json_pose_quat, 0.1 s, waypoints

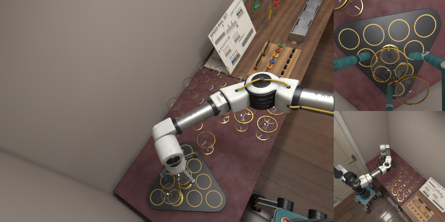R 624 2 150, 0 0 -100, -19 98 0, 94, tips 0 -53 199, 46 27 200, -46 27 200. Base. Camera 412 174 1069, 37 -41 -83, -90 -40 -20
{"arm": {"position": [0.624, 0.002, 0.150], "rotation": [0.001, -0.095, 0.996, 0.000], "gripper": 0.094, "thumb": [0.000, -0.053, 0.199], "index": [0.046, 0.027, 0.200], "middle": [-0.046, 0.027, 0.200]}, "base": [0.000, 0.000, 0.000]}

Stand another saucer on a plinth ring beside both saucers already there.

{"arm": {"position": [0.619, -0.004, 0.173], "rotation": [0.000, -0.100, 0.995, 0.001], "thumb": [0.000, -0.054, 0.199]}, "base": [0.000, 0.001, 0.000]}
